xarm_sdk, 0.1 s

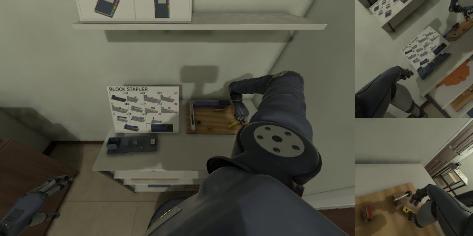R 234 -696 857, 0 0 -100, -99 14 0, 19, tips 15 31 123, 24 65 125, 6 66 124, -10 40 65, -21 39 58. L 424 225 957, 28 -32 -91, -58 69 -42, 96, tips 15 12 123, 21 -106 124, 4 -106 125, -13 -107 122, -28 -104 102. Base. Head -41 49. Camera 109 -50 1467, 49 -42 -76, -65 -76 0
right.set_servo_cartesian([233.7, -696.0, 856.6, -179.9, -0.3, -98.3])
right.set_gripper_position(172)
right.move_thumb(15.4, 30.7, 123.4)
right.move_index(23.5, 64.7, 125.0)
right.move_middle(6.3, 65.5, 124.5)
right.move_ring(-10.0, 40.4, 64.9)
right.move_little(-21.0, 39.3, 58.5)
left.set_servo_cartesian([423.8, 224.8, 956.8, -154.9, 0.2, -140.1])
left.set_gripper_position(850)
left.move_thumb(15.1, 12.0, 123.1)
left.move_index(21.1, -105.7, 124.2)
left.move_middle(4.0, -106.2, 125.3)
left.move_ring(-12.5, -106.9, 121.5)
left.move_little(-28.1, -104.4, 102.2)
base.move(0.0, 0.0, 0.0)
head.move(-40.5, 49.4)

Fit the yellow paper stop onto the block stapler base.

right.set_servo_cartesian([233.8, -696.0, 852.4, -180.0, -0.3, -98.3])
right.set_gripper_position(190)
right.move_thumb(15.4, 27.7, 124.4)
right.move_index(23.5, 66.7, 125.0)
right.move_middle(6.3, 66.6, 125.5)
right.move_ring(-10.0, 40.4, 65.9)
right.move_little(-21.0, 39.3, 59.5)
left.set_servo_cartesian([423.8, 224.7, 956.8, -154.9, 0.2, -140.0])
